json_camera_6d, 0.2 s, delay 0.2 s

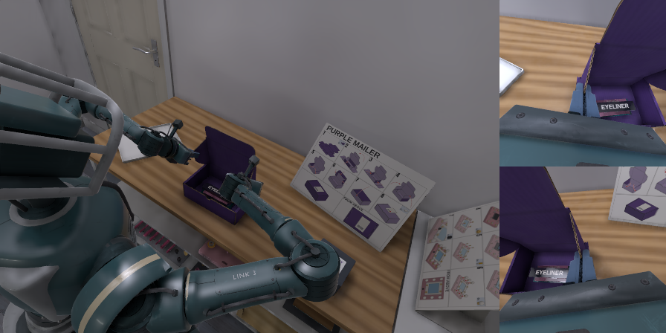R 2 57 907, 22 0 98, 94 27 -21, 3. L -203 -45 985, 45 11 89, 71 56 -43, 3. Base. Camera 821, 10 -73 -68
{"right": {"position": [0.002, 0.057, 0.907], "rotation": [0.265, -0.962, -0.058, 0.940, 0.271, -0.208], "gripper": 0.003}, "left": {"position": [-0.203, -0.045, 0.985], "rotation": [0.539, -0.825, -0.173, 0.713, 0.555, -0.428], "gripper": 0.003}, "base": [0.000, 0.000, 0.000]}

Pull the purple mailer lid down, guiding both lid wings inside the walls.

{"right": {"position": [-0.019, 0.070, 0.912], "rotation": [0.372, -0.888, -0.271, 0.827, 0.450, -0.337], "gripper": 0.005}, "left": {"position": [-0.199, -0.020, 0.982], "rotation": [0.330, -0.908, -0.257, 0.860, 0.402, -0.314], "gripper": 0.005}, "base": [0.000, 0.000, 0.000]}
